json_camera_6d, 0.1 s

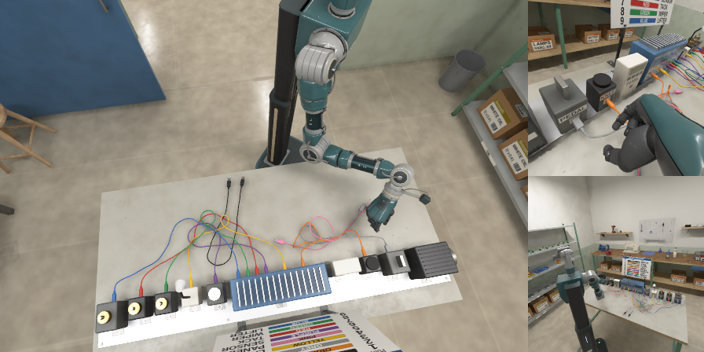R 442 189 1051, 25 64 73, -78 58 -24, 15, tips 15 26 124, 15 68 125, 6 43 74, -10 40 66, -21 39 60. Base. Camera 1142, 1 -39 -92
{"arm": {"position": [0.442, 0.189, 1.051], "rotation": [0.577, 0.507, -0.641, -0.779, 0.579, -0.243], "gripper": 0.015, "thumb": [0.015, 0.026, 0.124], "index": [0.015, 0.068, 0.125], "middle": [0.006, 0.043, 0.074], "ring": [-0.010, 0.040, 0.066], "little": [-0.021, 0.039, 0.060]}, "base": [0.000, 0.000, 0.000]}

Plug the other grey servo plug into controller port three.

{"arm": {"position": [0.441, 0.181, 1.049], "rotation": [0.576, 0.501, -0.645, -0.778, 0.578, -0.246], "gripper": 0.015, "thumb": [0.015, 0.026, 0.124], "index": [0.015, 0.068, 0.125], "middle": [0.006, 0.043, 0.074], "ring": [-0.010, 0.040, 0.066], "little": [-0.022, 0.040, 0.059]}, "base": [-0.025, 0.025, -0.002]}
